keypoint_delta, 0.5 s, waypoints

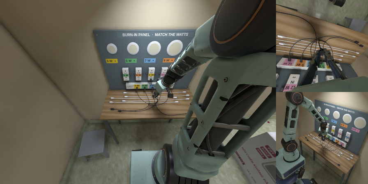R 130 518 457, -18 94 28, -85 0 -53, 16. Base. Camera 684, 0 72 69, 100 0 0

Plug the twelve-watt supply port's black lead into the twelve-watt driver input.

R560489570518495508525496533 B500500500
